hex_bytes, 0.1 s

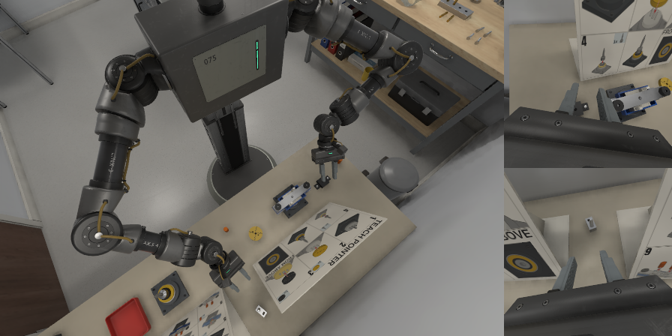R -78 922 -53, 46 74 -49, -72 -1 -69, 44. L 264 860 323, 14 71 -69, -98 0 -20, 35. Base. Camera 1837, -4 92 39, 100 4 0

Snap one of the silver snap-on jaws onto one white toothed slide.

86E81E8B280880180399F800800800800800800AF1800800800
